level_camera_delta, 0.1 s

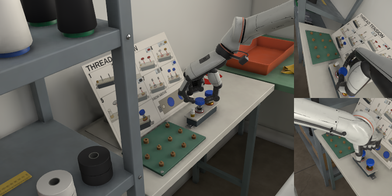R 161 587 1014, 0 100 1, -100 0 4, 17, tips 26 40 154, 25 92 156, 9 64 89, -14 61 79, -31 60 72. Base. Camera 656, -2 48 88, 100 5 0

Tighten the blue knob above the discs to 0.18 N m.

R500500501500500500487t500499500i499500500m500500500r500500500l501500500 B500500500
